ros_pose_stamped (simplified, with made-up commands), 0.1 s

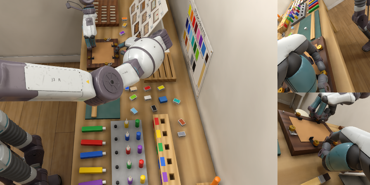R 633 259 13, -12 19 -98, -49 84 22, 0, tips 44 96 117, 40 136 150, 7 50 80. L 459 394 23, 1 -2 -100, 10 99 -2, 0, tips 24 -43 133, 29 -72 135, 9 -54 81. Base. Camera 285 -734 988, 25 60 -76, 94 -34 4
right_pose: {position: {x: 0.6326, y: 0.2589, z: 0.0128}, orientation: {x: 0.259, y: -0.959, z: -0.106, w: 0.032}}
right_gripper: {position: 0.0000}
right_thumb: {thumb_x: 0.0443, thumb_y: 0.0955, thumb_z: 0.1174}
right_index: {index_x: 0.0404, index_y: 0.1361, index_z: 0.1495}
right_middle: {middle_x: 0.0073, middle_y: 0.0496, middle_z: 0.0800}
left_pose: {position: {x: 0.4595, y: 0.3938, z: 0.0233}, orientation: {x: 0.050, y: 0.999, z: -0.009, w: 0.004}}
left_gripper: {position: 0.0000}
left_thumb: {thumb_x: 0.0243, thumb_y: -0.0427, thumb_z: 0.1329}
left_index: {index_x: 0.0286, index_y: -0.0722, index_z: 0.1351}
left_middle: {middle_x: 0.0087, middle_y: -0.0539, middle_z: 0.0815}
base: {forward: 0.0000, left: 0.0000, turn_left: 0.000}

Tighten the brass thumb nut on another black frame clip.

right_pose: {position: {x: 0.6345, y: 0.2545, z: -0.0065}, orientation: {x: 0.262, y: -0.963, z: -0.065, w: 0.016}}
right_thumb: {thumb_x: 0.0448, thumb_y: 0.0956, thumb_z: 0.1177}
right_index: {index_x: 0.0380, index_y: 0.1106, index_z: 0.1556}
right_middle: {middle_x: 0.0073, middle_y: 0.0496, middle_z: 0.0799}
left_pose: {position: {x: 0.4592, y: 0.3939, z: 0.0203}, orientation: {x: 0.158, y: 0.987, z: -0.009, w: -0.003}}
left_thumb: {thumb_x: 0.0259, thumb_y: -0.0561, thumb_z: 0.1267}
left_index: {index_x: 0.0291, index_y: -0.0595, index_z: 0.1276}
left_middle: {middle_x: 0.0091, middle_y: -0.0540, middle_z: 0.0798}
base: {forward: 0.0001, left: 0.0000, turn_left: 0.000}
